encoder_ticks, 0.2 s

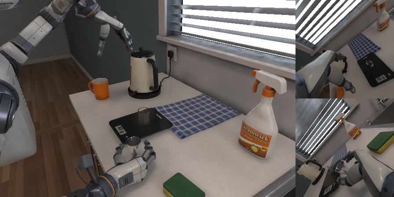R joints -29 0 35 128 -90 54 -164, 356 -203 983, 48 87 -11, 88 -48 0, 60, tips 15 9 125, 24 84 126, 6 84 125, -10 41 66, -21 39 59. L joints 122 31 -81 104 88 -97 73, 423 51 1213, 0 0 -100, -100 0 0, 96, tips 15 12 123, 21 -106 124, 4 -106 125, -13 -107 122, -28 -104 102. Torso joints 594. Camera 181 -632 1388, 42 78 -47, 87 -49 -4
1723,2052,2448,3500,1027,2667,186,60,15,9,125,24,84,126,6,84,125,-10,41,66,-21,39,59,3436,2400,1129,3236,3044,939,2880,96,15,12,123,21,-106,124,4,-106,125,-13,-107,122,-28,-104,102,594

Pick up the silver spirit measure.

1716,2062,2441,3499,1034,2654,183,51,15,14,125,24,80,126,6,80,125,-10,40,66,-21,39,60,3436,2400,1129,3236,3044,939,2879,96,15,12,123,21,-106,124,4,-106,125,-13,-107,122,-28,-104,102,593
